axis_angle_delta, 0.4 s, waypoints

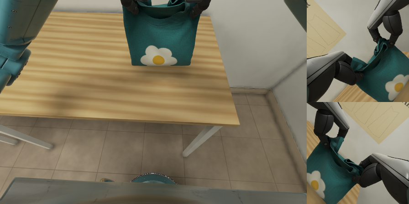R 516 -71 1098, 36 7 -93, 91 18 37, 3, tips 16 39 124, 22 57 126, 3 56 126. L 516 62 1101, 37 -8 -93, -91 19 -38, 3, tips 17 -41 123, 21 -58 126, 4 -58 125. Base. Camera 166 3 1267, 51 2 -86, 5 -100 0

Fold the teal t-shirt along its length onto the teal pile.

right position: 0.1 0.0 0.0; rotation: -0.23 0.96 0.16 0.2; gripper: 0.0; thumb: 0.5 3.7 -2.1; index: -0.3 -2.7 -1.4; middle: 0.1 -1.5 -0.8
left position: 0.1 0.0 -0.1; rotation: 0.12 0.98 0.15 0.1; gripper: 0.0; thumb: 0.3 -3.4 -1.9; index: -0.2 2.8 -1.4; middle: 0.1 1.4 -0.7
base: 10.7 0.0 0.0
